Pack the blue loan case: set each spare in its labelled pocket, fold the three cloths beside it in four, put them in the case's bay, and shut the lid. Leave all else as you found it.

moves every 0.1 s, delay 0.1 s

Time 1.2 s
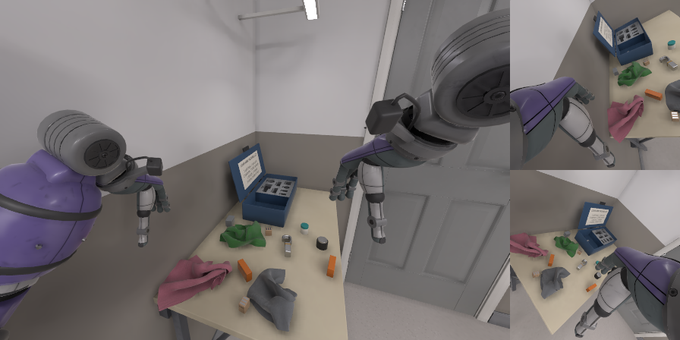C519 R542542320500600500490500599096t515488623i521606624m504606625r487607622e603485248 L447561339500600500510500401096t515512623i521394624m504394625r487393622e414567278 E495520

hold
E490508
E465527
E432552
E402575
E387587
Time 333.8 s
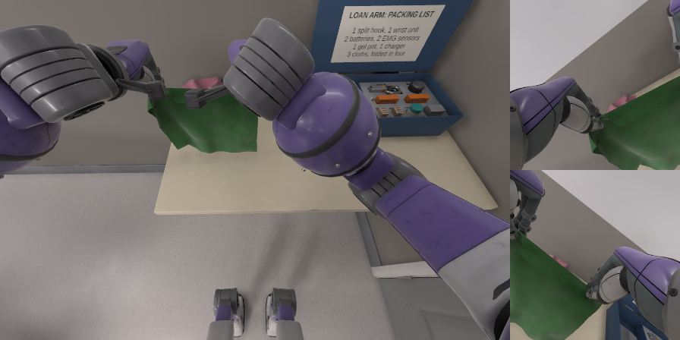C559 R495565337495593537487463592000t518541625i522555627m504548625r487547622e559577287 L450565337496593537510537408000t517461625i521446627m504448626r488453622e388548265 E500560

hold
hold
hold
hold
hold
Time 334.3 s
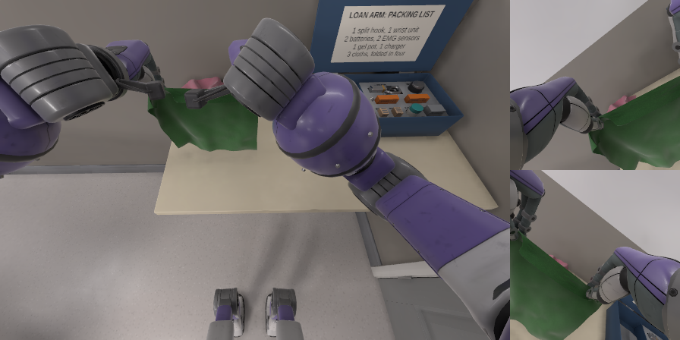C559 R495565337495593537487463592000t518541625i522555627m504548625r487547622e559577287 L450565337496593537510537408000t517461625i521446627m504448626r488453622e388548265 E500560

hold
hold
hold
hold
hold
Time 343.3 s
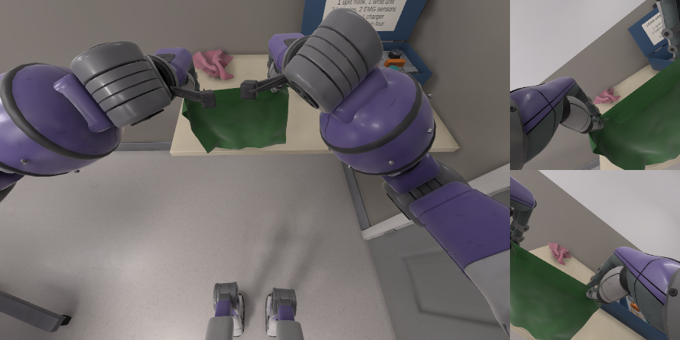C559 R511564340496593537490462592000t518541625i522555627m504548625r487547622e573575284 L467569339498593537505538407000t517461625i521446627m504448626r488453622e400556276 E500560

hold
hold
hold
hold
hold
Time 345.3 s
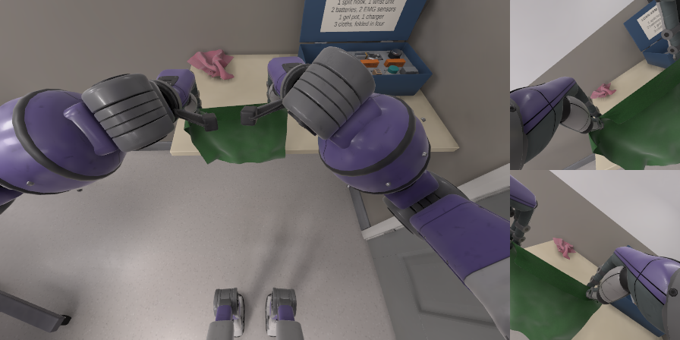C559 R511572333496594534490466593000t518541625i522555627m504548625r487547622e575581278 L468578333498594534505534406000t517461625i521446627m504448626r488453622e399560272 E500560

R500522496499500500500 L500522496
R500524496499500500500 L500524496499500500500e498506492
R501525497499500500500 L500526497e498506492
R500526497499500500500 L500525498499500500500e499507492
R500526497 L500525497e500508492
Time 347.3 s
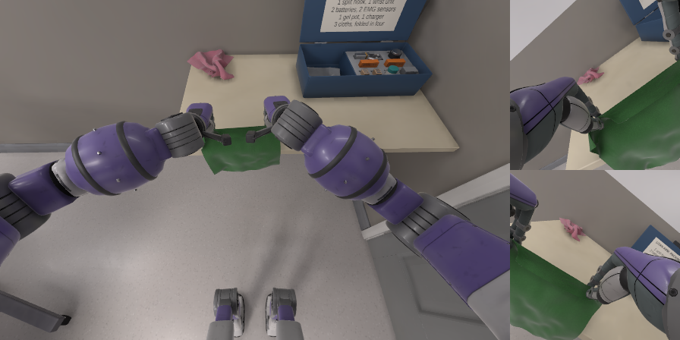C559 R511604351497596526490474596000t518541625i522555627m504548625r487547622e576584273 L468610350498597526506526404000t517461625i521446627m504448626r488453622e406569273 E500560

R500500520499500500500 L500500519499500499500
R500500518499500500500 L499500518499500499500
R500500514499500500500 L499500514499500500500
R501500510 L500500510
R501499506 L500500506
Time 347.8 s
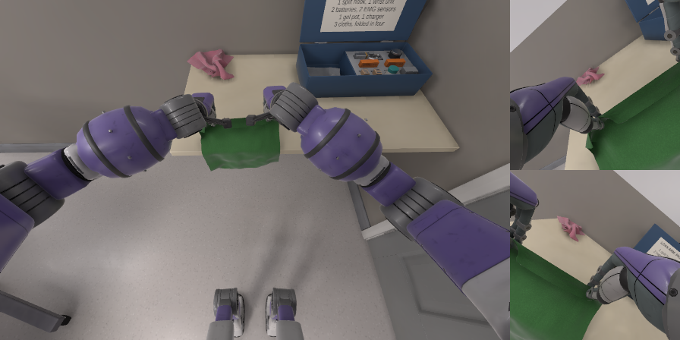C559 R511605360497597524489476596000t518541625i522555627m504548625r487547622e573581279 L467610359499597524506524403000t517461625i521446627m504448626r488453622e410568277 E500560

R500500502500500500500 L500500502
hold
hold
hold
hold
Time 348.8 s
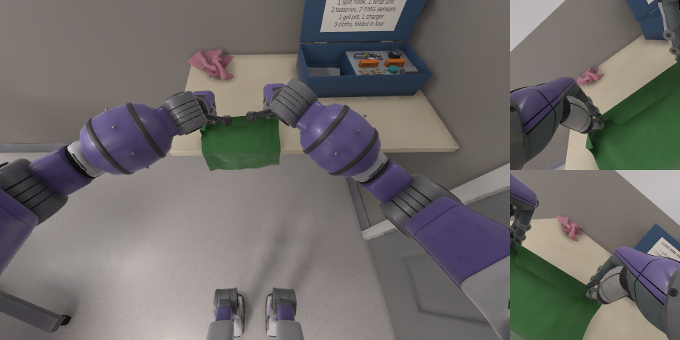C559 R511605361497597524490476596000t518541625i522555627m504548625r487547622e573581279 L467610360498597524506524403000t517461625i521446627m504448626r488453622e410568277 E500560

hold
hold
hold
hold
hold
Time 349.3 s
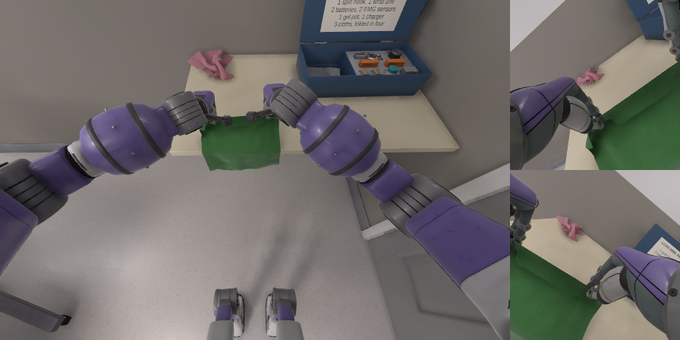C559 R511605361497597524490476596000t518541625i522555627m504548625r487547622e573581279 L467610360498597524506524403000t517461625i521446627m504448626r488453622e410568277 E500560

hold
hold
hold
hold
hold
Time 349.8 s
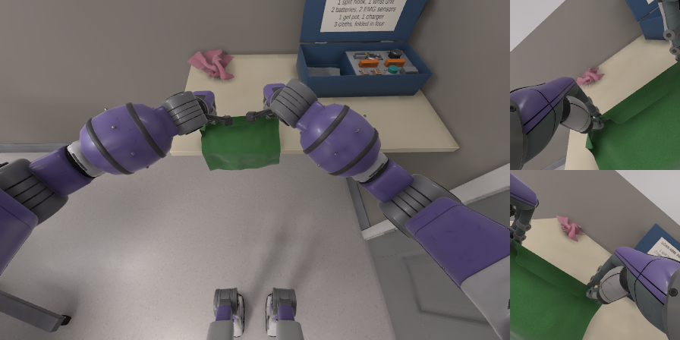C559 R511605361497597524490476596000t518541625i522555627m504548625r487547622e573581279 L467610360498597524506524403000t517461625i521446627m504448626r488453622e410568277 E500560

hold
hold
hold
hold
hold
hold
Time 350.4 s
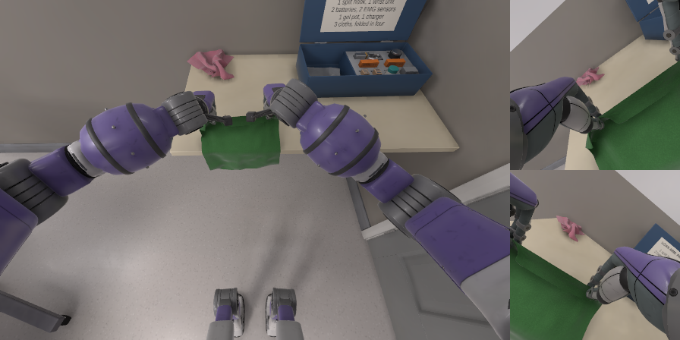C559 R511605361497597524490476596000t518541625i522555627m504548625r487547622e573581279 L467610360498597524506524403000t517461625i521446627m504448626r488453622e410568277 E500560

B502500500
B503500500
B504500500
B506500500
B508500500
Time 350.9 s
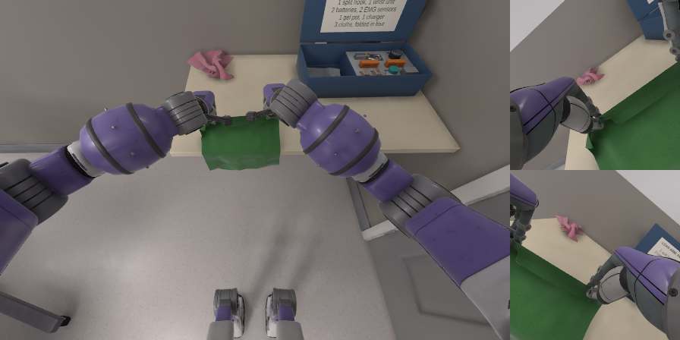C559 R511605361497597524490476596000t518541625i522555627m504548625r487547622e573581279 L467610360498597524506524403000t517461625i521446627m504448626r488453622e410568278 E500560

B509500500
B510500500
B511500500
B513500500
B514500500
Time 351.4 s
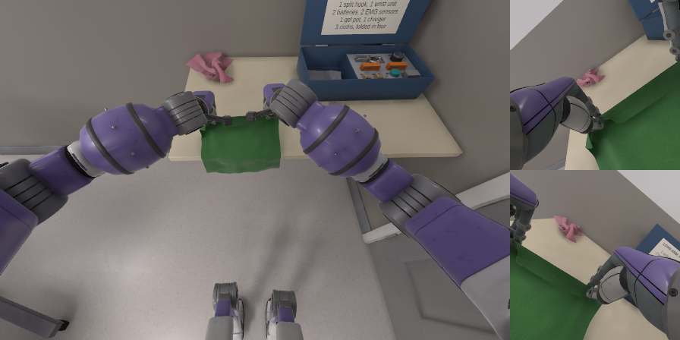C559 R511605361497597524490476596000t518541625i522555627m504548625r487547622e573581280 L467610360498597524506524403000t517461625i521446627m504448626r488453622e410568278 E500560

B514500500
B515500500
B516500500
B516500500
B517500500
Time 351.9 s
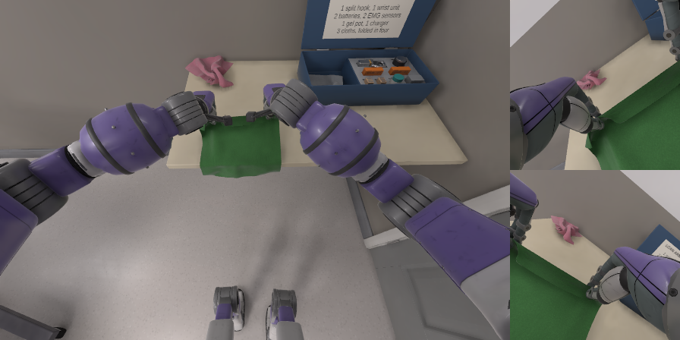C559 R511605361497597524490476596000t518541625i522555627m504548625r487547622e573581280 L467610360498597524506524403000t517461625i521446627m504448626r488453622e410568278 E500560

B517500500
B517500500
B517500500
B516500500
B516500500
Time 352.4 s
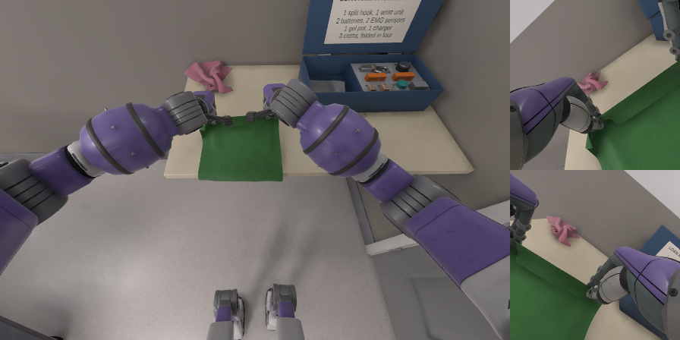C559 R511605361497597524490476596000t518541625i522555627m504548625r487547622e573581280 L467610360498597524506524403000t517461625i521446627m504448626r488453622e410568278 E500560

B515500500
B515500500
B514500500
B513500500
B512500500
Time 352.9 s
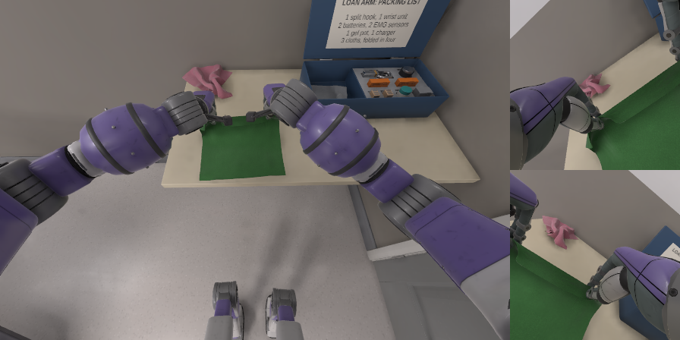C559 R511605361497597524490476596000t518541625i522555627m504548625r487547622e573581279 L467610360498597524506524403000t517461625i521446627m504448626r488453622e410568278 E500560

B511500501
B510500501
B508500500
B506500499
B505500500
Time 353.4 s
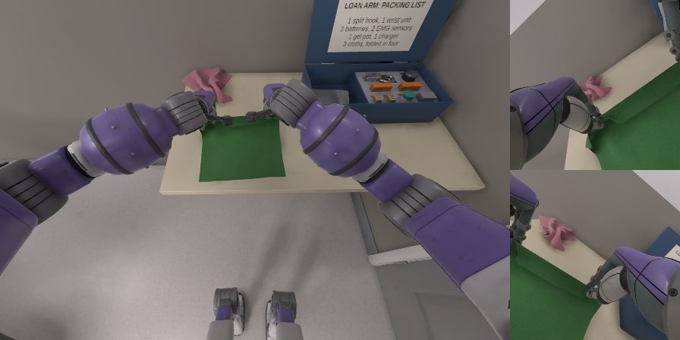C559 R511605361497597524490476596000t518541625i522555627m504548625r487547622e573581279 L467610360499597524506524403000t517461625i521446627m504448626r488453622e410568277 E500560

hold
B502500500
hold
hold
hold
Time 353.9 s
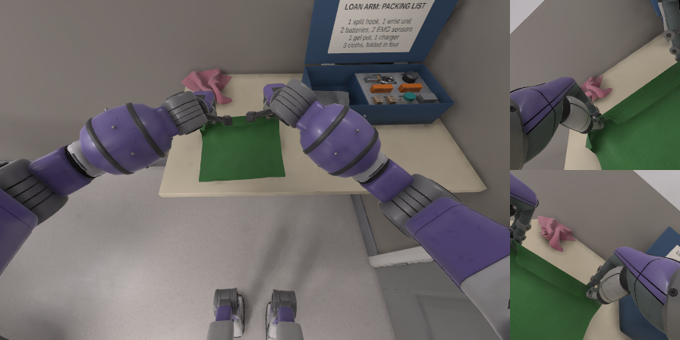C559 R511605361497597524490476596000t518541625i522555627m504548625r487547622e573581279 L467610360498597524506524403000t517461625i521446627m504448626r488453622e410568277 E500560

hold
R500500502 L500499503
R500500506499500500500 L500499506499501500500
R500501509 L501499509
R501501511499501500500 L501499511499502500500
R501501512498501500500 L501498511498502500500
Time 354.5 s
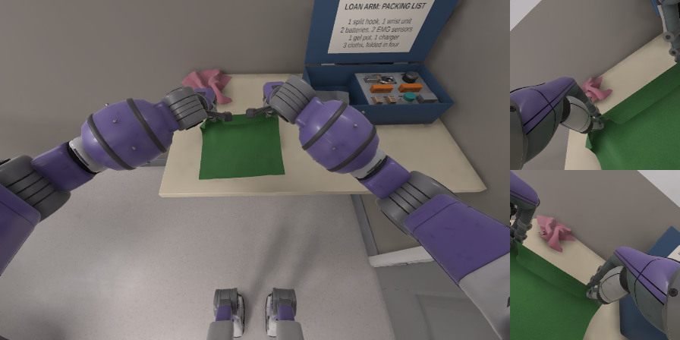C559 R511605364497597523490477597000t518541625i522555627m504548625r487547622e571580281 L468610364499597523504523403000t517461625i521446627m504448626r488453622e411567279 E500560

R501500511 L500497511
R500501509499501500500 L500498510499501500500
R500500507 L500499507
L500499504
L500500501
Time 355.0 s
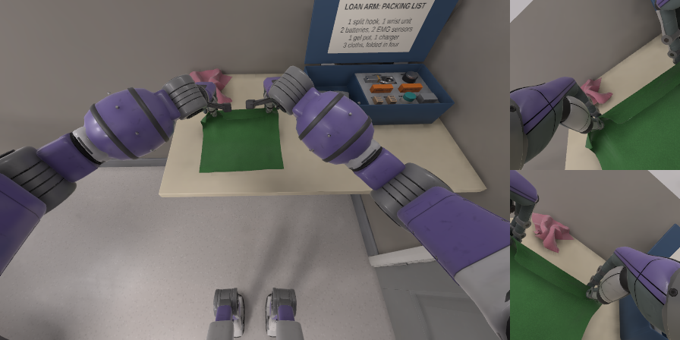C559 R512605368498598521491479597000t518541625i522555627m504548625r487547622e569578283 L468609368499598521502521402000t517461625i521446627m504448626r488453622e413566282 E500560

hold
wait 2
R500501497499500499500 L500499497499500500500
R501501494498500499500 L500498493498501500500
R501500491497499500500 L501497489497501500500
R501501488497499500500 L501497486496501500500
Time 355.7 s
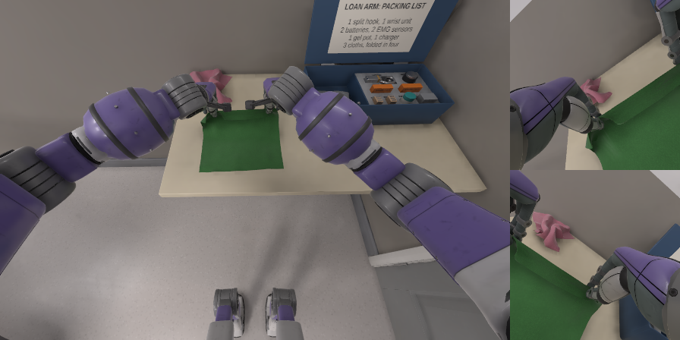C559 R512605366498598519491481598000t518541625i522555627m504548625r487547622e570579283 L468608366499598520502520402000t517461625i521446627m504448626r488453622e412565281 E500560

R501501486496499500500 L501498484496500500500
R501502485496499499500 L501498483496501500500
R501502485496499499500 L501499483496501500500e493496497
R501503484496500500500 L501500483496501500500
R502503483496500500500 L502501483496501500500
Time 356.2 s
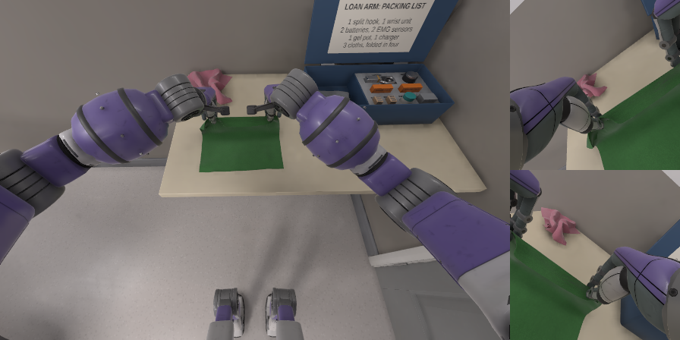C559 R512606359499599513489487599000t518541625i522555627m504548625r487547622e572580280 L469607357500599513500513401000t517461625i521446627m504448626r488453622e409564279 E500560

R502504482496499500500 L502503482496501500500
R501505483496499499500 L502505482496501500500
R501506483496499499500e506502495 L501506482496502500500
R501506483496499500500e507501495 L501507483496502500500
R501507484496499500500 L501506484496501500500
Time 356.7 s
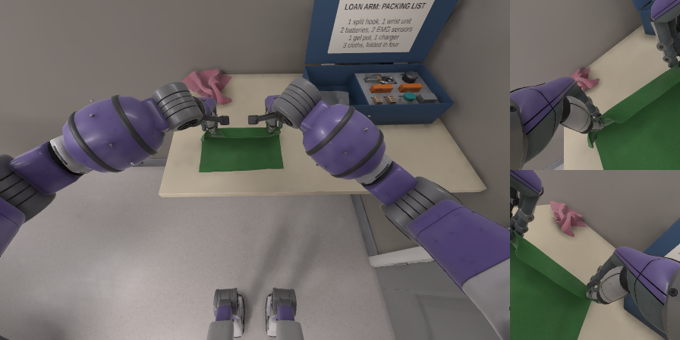C559 R513609349500600506488494599000t518541625i522555627m504548625r487547622e575581277 L469609347500600506498506400000t517461625i521446627m504448626r488453622e406565276 E500560

R501508486497500499500 L501507485497501500500
R501508486497500499500 L501508486497501500500
R501508486497499500500 L501508486497501500500
R501509487497499500500 L501508487497502500500
R501509488497499500500 L501509488496502500500
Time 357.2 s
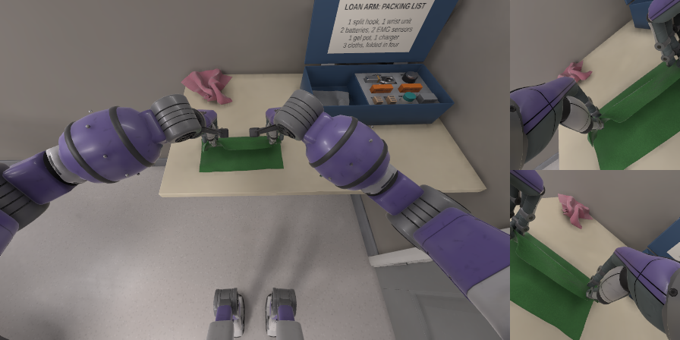C559 R514613341500600500486500599000t518541625i522555627m504548625r487547622e577584273 L470613339500600500496500400000t517461625i521446627m504448626r488453622e404566273 E500560

R500509489497500499500 L501509489497501500500
R500510491496500499500 L500509491497501500500
R500510494 L500509494497501500500
R500509496498499500500 L500509496e500500500
R501509496 L501509496
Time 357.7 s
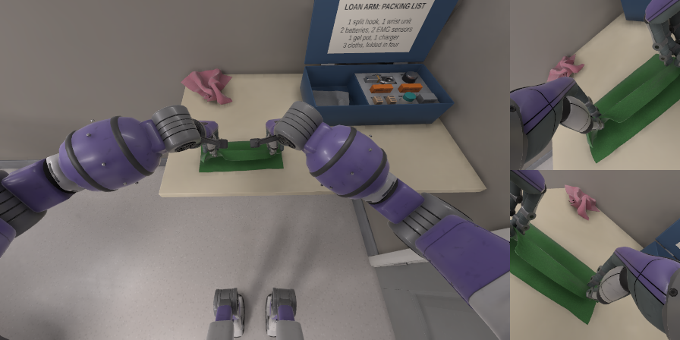C559 R514618336501600495486505599000t518541625i522555627m504548625r487547622e578585271 L470618334500600495493495400000t517461625i521446627m504448626r488453622e404567272 E500560

R500509497500500500500 L500508497
R500509498 L500508498
R500508498 L500508499
R500507499 L500508499
R500506499 L500506499
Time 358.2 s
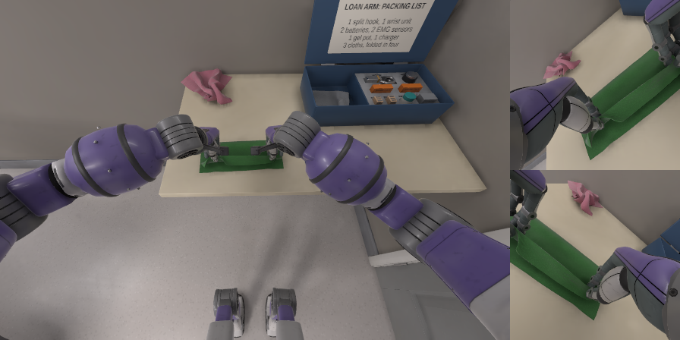C559 R514623335501600495486505599000t518541625i522555627m504548625r487547622e578586269 L470623333500600495493495400000t517461625i521446627m504448626r488453622e404569271 E500560

R500505499 L500504499
hold
hold
hold
R500501499t499515494i498488496m500498499r500502500 L500501499t500483493i499513495m500503497r500498500
R500501496t498501498i499501498m500510501r500508500 L500501497501500500500t499497497i501497500m500493499r499489501
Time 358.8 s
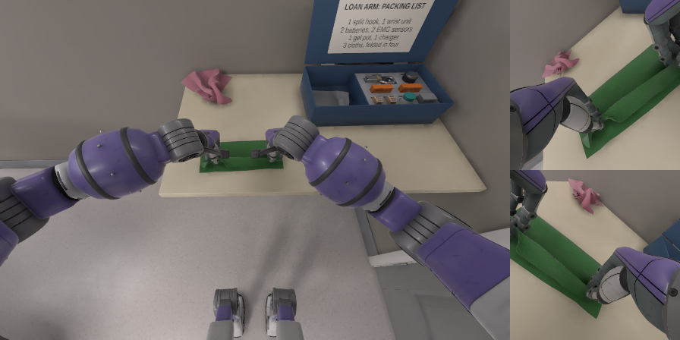C559 R514624334501600495486505599000t518541625i522555627m504548625r487547622e578587268 L470624333500600495493495400000t517461625i521446627m504449626r488453622e404569271 E500560

R500500495501500500500t497484500i499514499m500522501r498526502 L500501495t498514499i501486499m500483500r499479501
R500499496t498478500i499515499m500528502r499524500 L500500495t498521500i500481500m500479501r500477501
R501500496501500500500t499479500i500518499m500518500r501517500 L500500496501500500500t498521500i500484499m500484500r501486499
R501500496t500489500i500510500r502507499 L500500497t500511500i500491499r501492499
R500500496t500497500i500505500 L500500497t500503500r500496499
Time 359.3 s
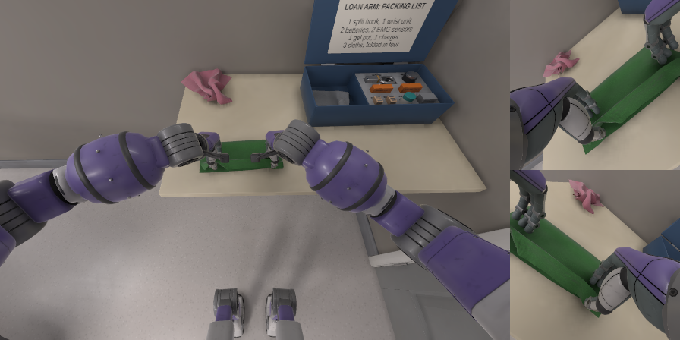C559 R514624332501600496486504599037t515521624i521572625m504574626r487573622e579587266 L471624331500600496493496400037t515480624i521428626m504427625r488429622e403570269 E500560

R500500497501500501500 L499500497
R500500497 L499500497501500500500
R500499498501500500500 L500499497
R500499498 L500499498
L500500499501500500500
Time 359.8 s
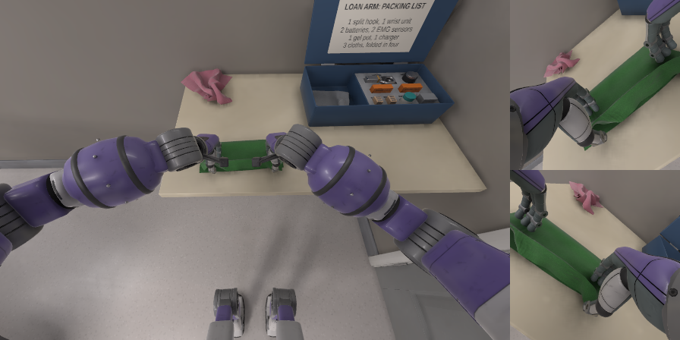C559 R514624331500600497486503599040t515519624i521575626m504575625r488575622e580588265 L470624329500600497493497400040t515481625i521426625m504426625r487426622e403570268 E500560

R500500499501500500500 L499500499
R500499500 L499499499
R501496500e504497502 L499495500501501500500
R501492500501499500500 L500492501
R502488500 L499489501501501500500
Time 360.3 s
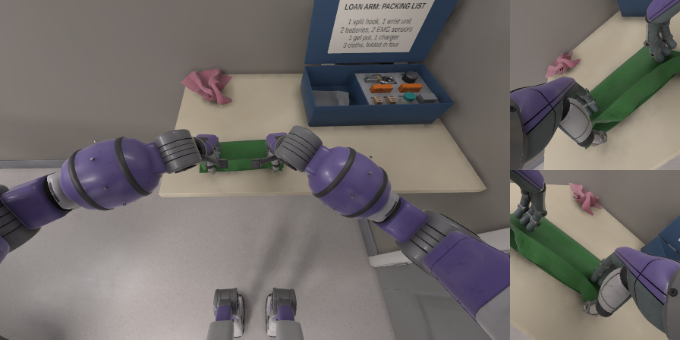C559 R515623330500600499485501599040t515519624i521575625m504575625r488575622e581587266 L470623329500600499493499400040t515481625i521426625m504426625r487426622e402569267 E500560

R502487500501498500500 L498487500501502500500
R503488501501494500500 L496487501501505500500
R504489502500489500500 L496488502500510500500
R507489505500487500500 L494489504500513500500e487482500
R509489506500486501500 L491490506500514500500
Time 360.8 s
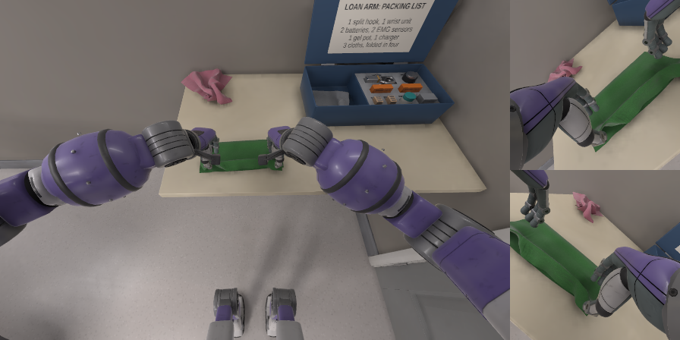C559 R516617331501600500474500597040t515519624i521575625m504575625r488575622e586583267 L469616330500600500482500402040t515481625i521426625m504426625r487426622e398564267 E500560

R512490507500485500500 L487490507500515500500
R514490509500484500500 L485490507499515500500
R516490511499485500500 L483489509500515500500
R517489512499485500500 L482490510500514500500
R519490513500485500500 L480490511500514499500
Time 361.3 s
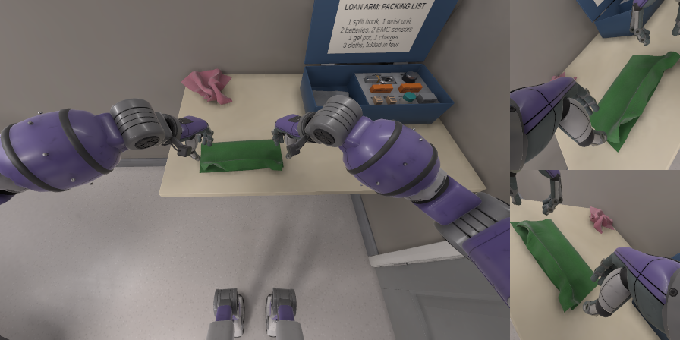C559 R523611336501600500449501586040t515519624i521575625m504575625r488575622e595574270 L461611334499600500456500410040t515481625i521426625m504426625r487426622e391554265 E500560

R519490512500486501500 L480491511500513499500
R513493508500492501500 L487494507500509500500
R505498503500497500500
L499500500
hold
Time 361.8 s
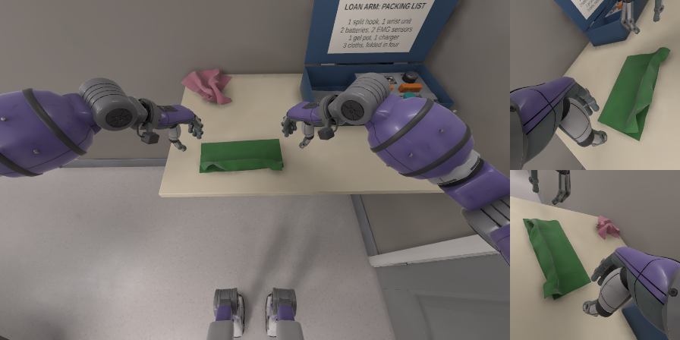C559 R530608340500600500435500576040t515519624i521575625m504575625r488575622e599570271 L454608337500600500443500418040t515481625i521426625m504426625r487426622e388550264 E500560

L500500500
hold
R498500500500498500500t500503500i500498500m500499500r500498500
R495500501500496500500t500508499i500496500m500498500
R491500502500493500500t500503500i500499500m500499500
R486500502500489500500t500499500i500499500m500499500
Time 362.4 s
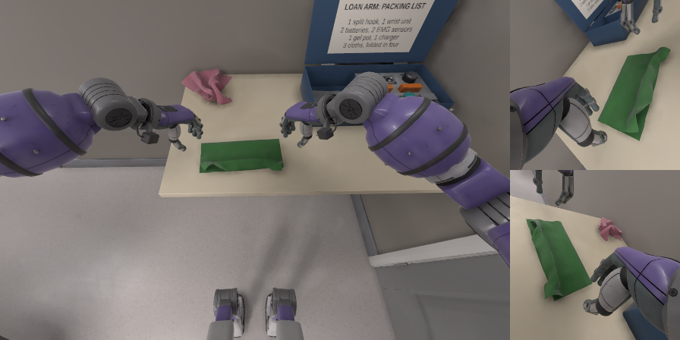C559 R527608340500600500431500572033t515524624i521572625m504573625r488573622e597570272 L454608337500600500443500418040t515481625i521426625m504426625r487426622e388550264 E500560

R484501503500487500500
R481501503500485500500
R481502503500485500500
R480502503500484500500
R480503502500485500500
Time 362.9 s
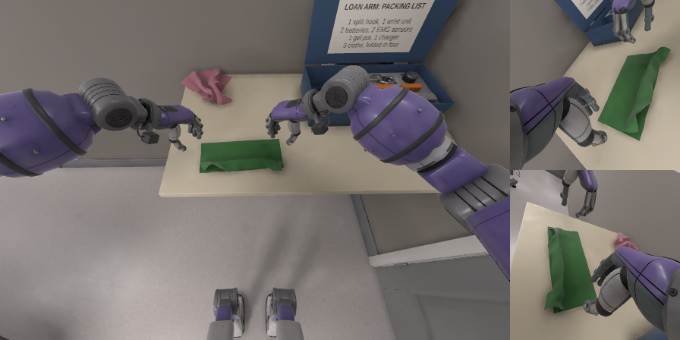C559 R518609342500600500414500551036t515521624i521572625m504573625r488573622e590570279 L454608337500600500443500418040t515481625i521426625m504426625r487426622e389550264 E500560

R479503502500485500500
R479504503500484500500
R478505503500484500500
R478505503500484501500
R478505503500485501500
